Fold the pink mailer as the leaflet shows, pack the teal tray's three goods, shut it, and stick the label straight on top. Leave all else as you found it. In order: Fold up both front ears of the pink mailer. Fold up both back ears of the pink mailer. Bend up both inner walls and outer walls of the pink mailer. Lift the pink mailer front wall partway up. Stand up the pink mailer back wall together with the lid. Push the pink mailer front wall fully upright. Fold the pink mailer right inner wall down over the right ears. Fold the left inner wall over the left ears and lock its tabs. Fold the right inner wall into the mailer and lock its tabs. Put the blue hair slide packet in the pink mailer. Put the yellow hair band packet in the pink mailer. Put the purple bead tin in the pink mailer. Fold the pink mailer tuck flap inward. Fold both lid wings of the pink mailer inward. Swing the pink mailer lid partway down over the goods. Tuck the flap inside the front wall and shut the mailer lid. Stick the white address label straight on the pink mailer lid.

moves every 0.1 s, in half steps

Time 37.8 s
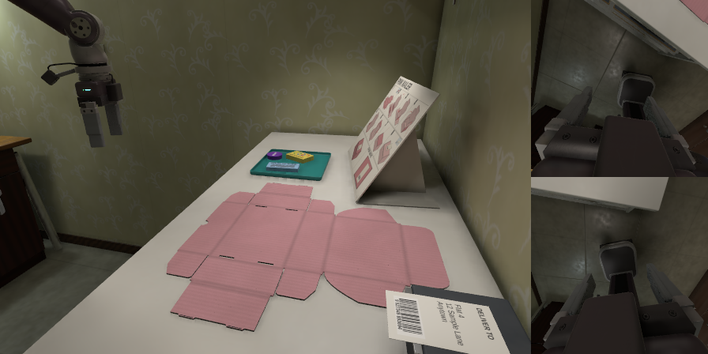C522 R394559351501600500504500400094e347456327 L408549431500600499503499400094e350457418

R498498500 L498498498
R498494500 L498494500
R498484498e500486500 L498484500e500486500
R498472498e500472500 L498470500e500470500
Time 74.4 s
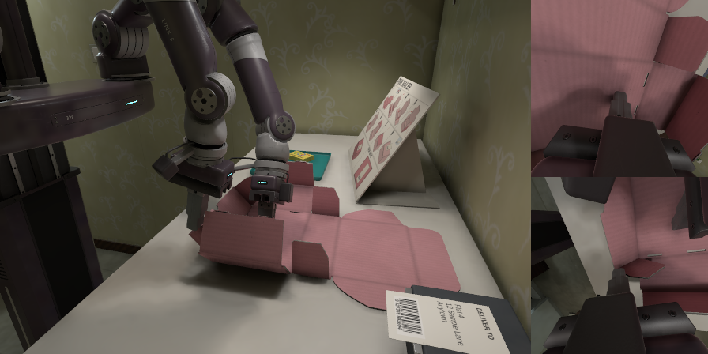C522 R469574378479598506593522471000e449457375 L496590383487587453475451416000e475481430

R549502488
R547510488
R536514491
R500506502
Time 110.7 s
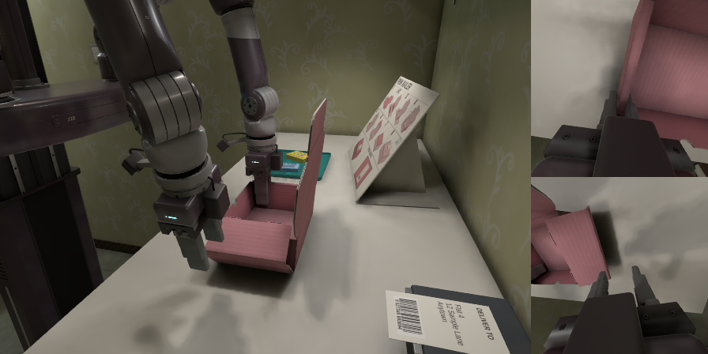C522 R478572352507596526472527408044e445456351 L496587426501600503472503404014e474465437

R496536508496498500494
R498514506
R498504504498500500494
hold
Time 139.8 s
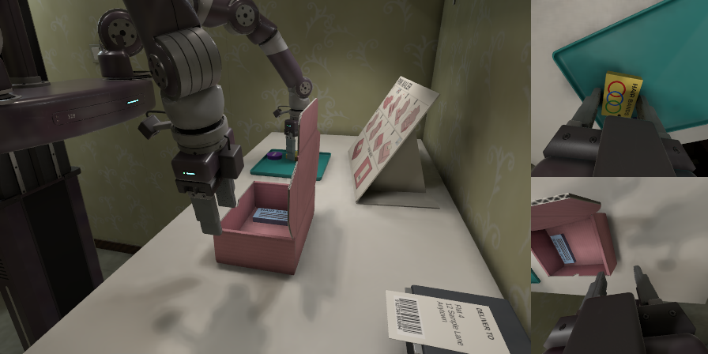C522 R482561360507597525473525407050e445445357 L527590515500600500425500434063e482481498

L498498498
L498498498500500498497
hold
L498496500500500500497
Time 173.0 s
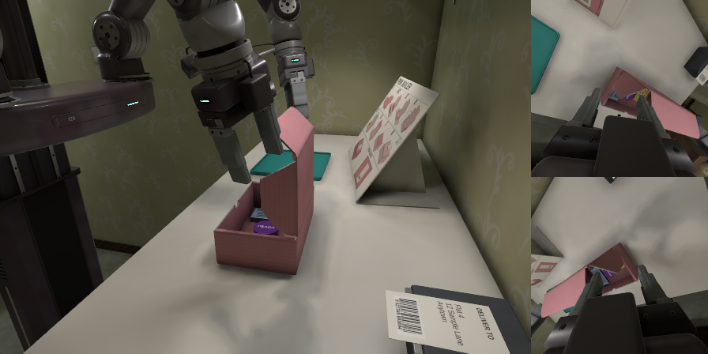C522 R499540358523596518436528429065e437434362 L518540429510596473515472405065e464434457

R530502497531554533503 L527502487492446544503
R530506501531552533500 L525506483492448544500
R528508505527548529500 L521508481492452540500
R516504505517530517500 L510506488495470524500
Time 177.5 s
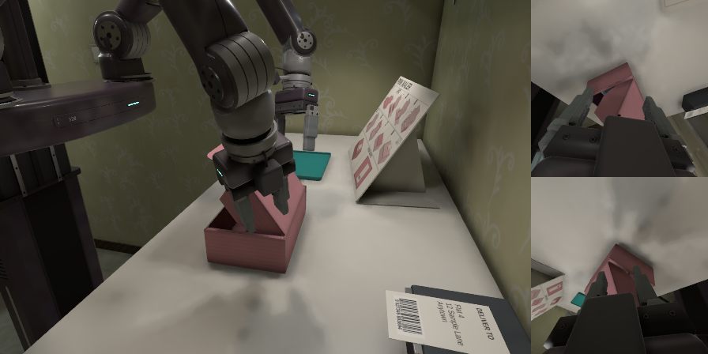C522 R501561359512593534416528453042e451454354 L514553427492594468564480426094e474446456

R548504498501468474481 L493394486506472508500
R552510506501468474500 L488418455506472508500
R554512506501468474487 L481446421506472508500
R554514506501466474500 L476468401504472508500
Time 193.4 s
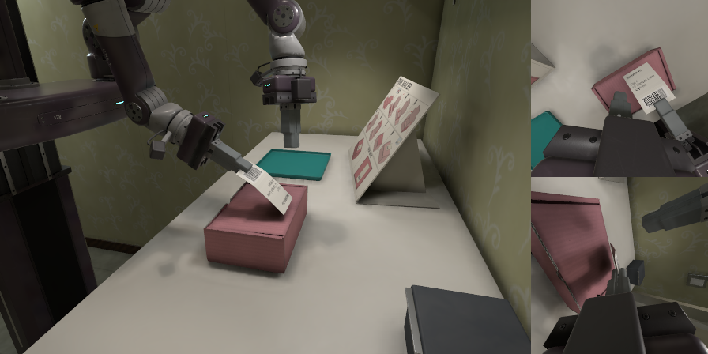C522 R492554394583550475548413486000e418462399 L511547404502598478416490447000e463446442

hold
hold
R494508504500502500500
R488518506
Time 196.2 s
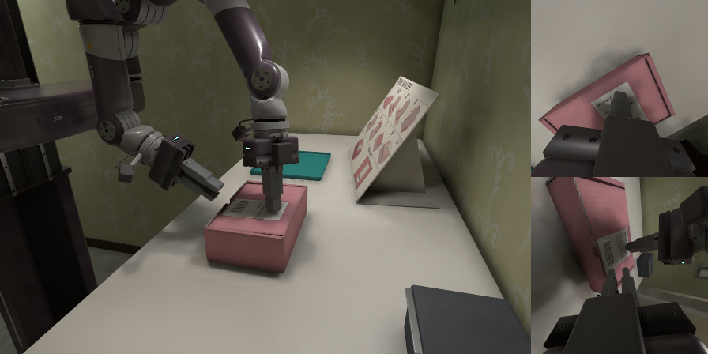C522 R477565393583550475548414486012e419468403 L501572387502597478416489447000e464463427

R479454419e506456440 L441488516e490474500
R479462415 L451514514e488490496
R483464415 L482524505e500514492
R487466415 L498520502e506518496
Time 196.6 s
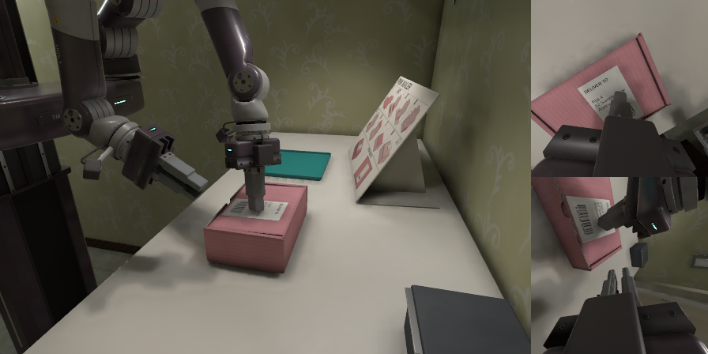C522 R472555373583550475548414486012e419459389 L493574389502597478416490447000e462460426

R487468421 L500506502e502506498
R490480452 L498488502e498492502
R495492482 L492474504e490478504
L463476513e482466503
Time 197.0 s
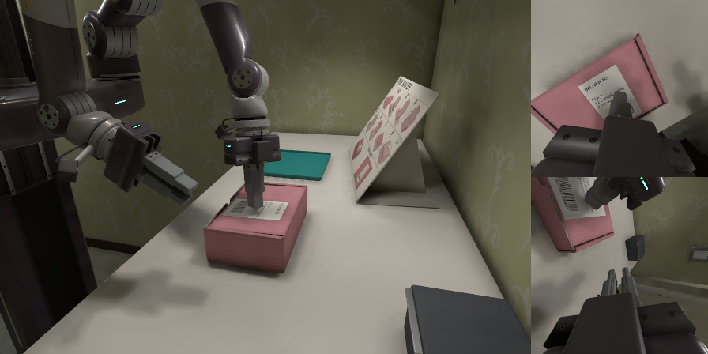C522 R471552364583550475548413486012e417455379 L492571389502597478416490447000e461458427

L437492520e476468499
L449514516e488492494
R498498502 L480528507e502516492
L498522502e506516494
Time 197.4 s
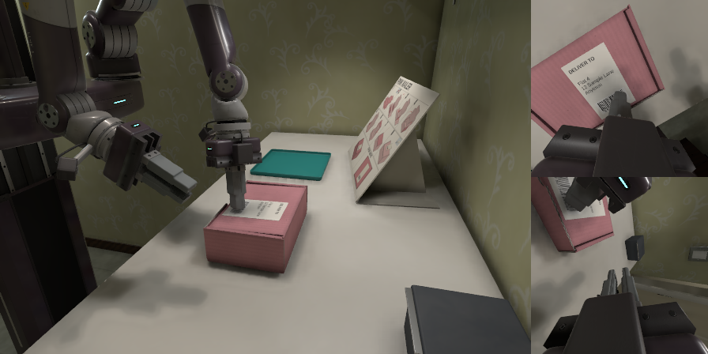C522 R471552364583550474548413486012e417455379 L484574392503597478416490447000e459456426

L500506502e502504500
L500484502e496488504
R498498502500500500540 L500462504e490470512
R498498502500500500540 L505436516e487450526
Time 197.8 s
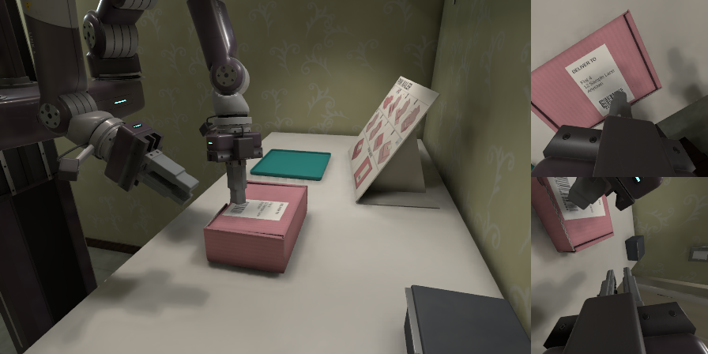C522 R471552364583550474548413486032e417455379 L485569392502597478416490447000e458454427

R496498502500500500540 L513422533500500500540
R498498502500500500540 L520432551500500500540
R498498502500500500538 L526450563500500500540
L525458569500500500540
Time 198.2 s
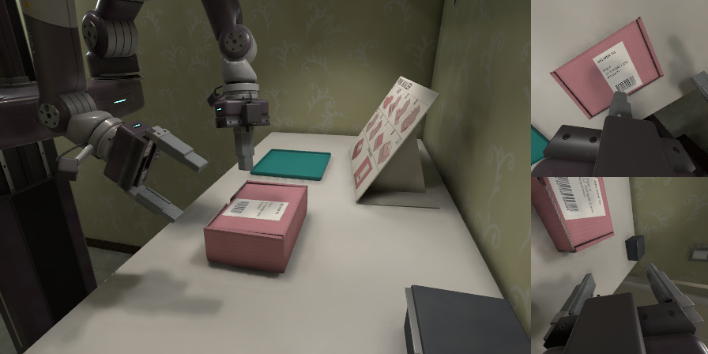C522 R471552364583550474548413486094e417455379 L489556403503597477416490447000e456443436

L523462565502500500540
L514476541502500500540
L503490516502500500540
L498498502500500500540
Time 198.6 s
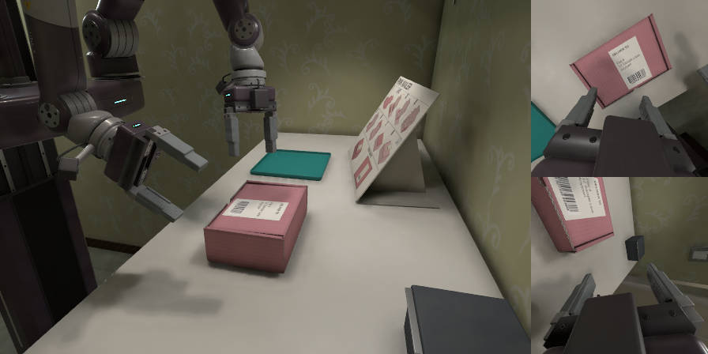C522 R471552364583550474548413486094e417455379 L492552410502597478416490447089e456439442

L498500500500500500516
hold
hold
hold
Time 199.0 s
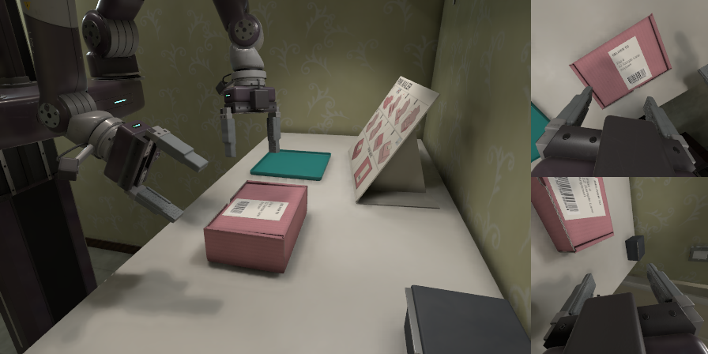C522 R471552364583550474548413486094e417454379 L492552410502597477416490447094e457439442

hold
hold
hold
hold
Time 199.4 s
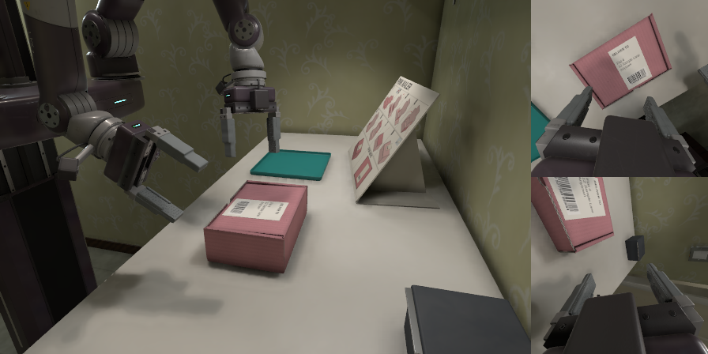C522 R471552364583550474548413486094e417454379 L492552410502597478416490447094e456439442

done
